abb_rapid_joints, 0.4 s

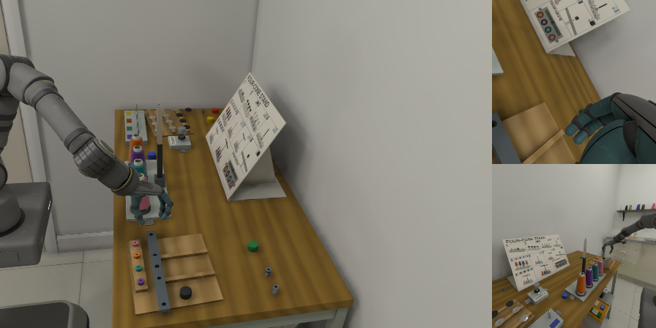R joints -20 19 -69 105 64 59 -97, 458 -203 131, 9 -8 -99, 94 33 5, 36, tips 12 15 104, 18 63 105, 3 64 105. Torso joints 383. Base. Camera 414 -1036 780, 25 82 -51, 97 -24 10
MoveAbsJ [-20.1,19.4,-68.8,105.3,63.7,59.0,-96.7], vmax, fine, tool0;
g_MoveTo 36.3;
Set_thumb [12.4,14.8,104.5];
Set_index [17.9,63.5,105.3];
Set_middle [3.4,64.0,105.4];
Set_torso [382.8];
Set_base [0.0,0.0,0.0];

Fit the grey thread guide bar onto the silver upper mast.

MoveAbsJ [-2.2,36.6,-60.1,97.6,75.5,60.2,-91.8], vmax, fine, tool0;
g_MoveTo 36.5;
Set_thumb [12.5,14.5,104.5];
Set_base [-0.1,0.1,0.0];
